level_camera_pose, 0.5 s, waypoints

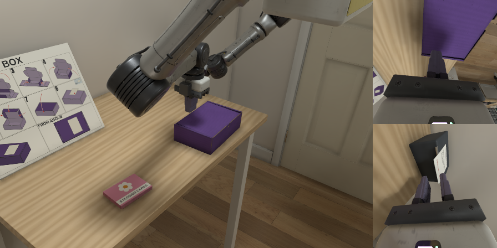R -7 526 1323, -84 34 42, -30 -94 15, 24. L 37 487 939, 0 100 0, 84 0 -55, 0. Base. Camera 1408, 2 51 86, 100 -5 0
R498632581416534542470406515024 L509622485500600500584500445000 B500500500

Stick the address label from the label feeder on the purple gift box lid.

R491631584416534543470406516000
